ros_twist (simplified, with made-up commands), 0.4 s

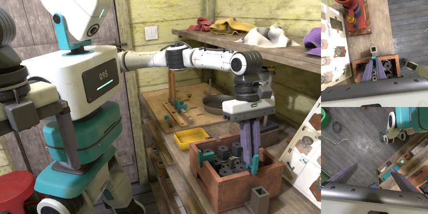R 240 -400 1137, 0 0 -100, 34 94 0, 128. L 609 -59 1005, 12 -18 -98, -84 -55 0, 11. Base. Camera 557 -632 1403, -30 87 -40, 95 30 -7

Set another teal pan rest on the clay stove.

right_twist: {linear: {x: 0.000, y: 0.000, z: 0.000}, angular: {x: 0.00, y: 0.00, z: 0.00}}
right_gripper: {position: 0.128}
left_twist: {linear: {x: 0.000, y: 0.000, z: -0.023}, angular: {x: 0.00, y: 0.00, z: 0.00}}
left_gripper: {position: 0.000}
cmd_vel: {linear: {x: 0.000, y: 0.000}, angular: {z: 0.000}}
